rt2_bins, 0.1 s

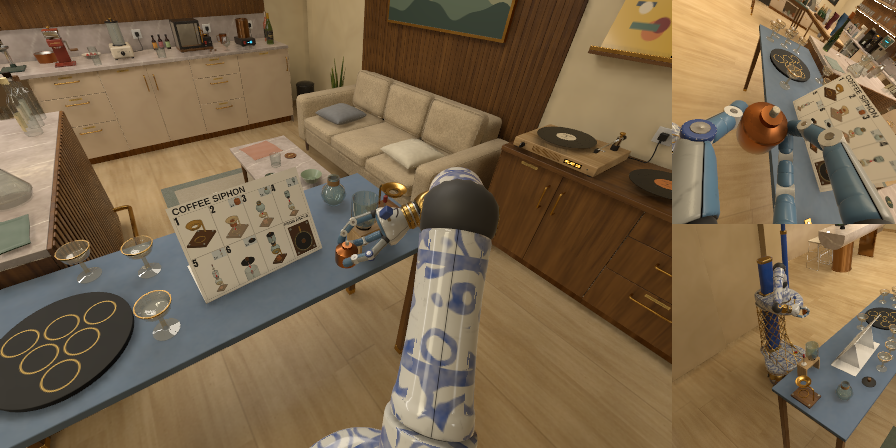R 524 -133 1111, 24 88 -41, 97 -26 1, 35, tips 0 -54 150, 8 7 147, -8 8 147. Base. Camera 17 116 1622, 71 -32 -62, -41 -91 0

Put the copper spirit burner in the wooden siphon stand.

0 128 128 128 128 128 128 218 128 128 128 128 128 128 128 128 128 137 122 126
